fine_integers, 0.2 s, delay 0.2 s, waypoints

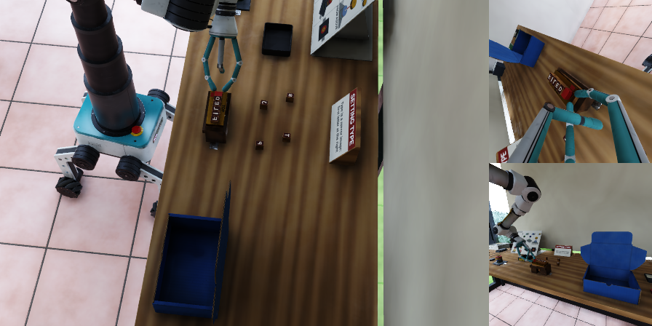R 437 -127 98, 11 -68 -72, -12 71 -69, 44, tips 0 54 154, 15 8 200, -13 6 199. Base. Camera 761 -1141 1568, -11 47 -87, 97 26 2
43749,-12700,9789,-2341,28552,-11461,4371,0,5351,15394,1461,761,20029,-1344,614,19905,0,0,0

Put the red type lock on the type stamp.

43998,-14202,9986,-2196,28440,-11869,5310,0,5289,15426,1763,713,19870,-2167,1861,20059,-4,-13,0
